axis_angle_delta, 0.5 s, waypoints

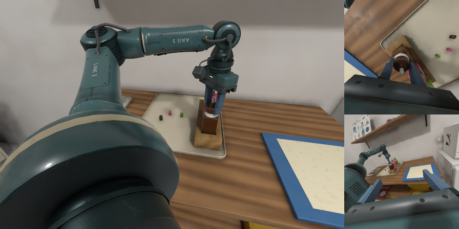R 337 -281 266, 36 93 -7, 93 -37 -7, 110. L 391 390 148, 0 0 -100, 4 100 0, 39. Base. Head 61 34. Camera 72 78 403, 40 73 -56, 88 -48 0

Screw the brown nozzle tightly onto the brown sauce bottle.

right position: 0.0 0.0 0.0
left position: 0.0 0.0 -0.2; rotation: 0.00 0.01 1.00 5.8; gripper: 5.4
base: 0.0 0.0 0.0
head: -0.4 0.1
